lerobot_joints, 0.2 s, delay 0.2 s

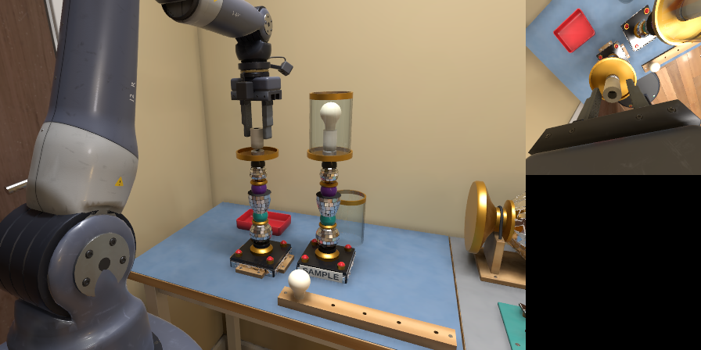R joints -1 26 69 0 84 -165, 530 12 333, 1 0 -100, -23 -97 0, 48. Torso joints 461. Base. Camera -122 -348 458, 84 45 -29, 46 -89 -4
{"j1.pos": -1.5, "j2.pos": 26.3, "j3.pos": 68.8, "j4.pos": -0.1, "j5.pos": 84.1, "j6.pos": -165.1, "grip.pos": 44, "t1.pos": 461.0, "forward.pos": 0.0, "left.pos": 0.0, "turn_left.pos": 0.0}

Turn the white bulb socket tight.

{"j1.pos": -1.8, "j2.pos": 26.7, "j3.pos": 68.6, "j4.pos": -0.4, "j5.pos": 84.4, "j6.pos": -164.7, "grip.pos": 22, "t1.pos": 461.0, "forward.pos": -0.2, "left.pos": 0.1, "turn_left.pos": 0.0}
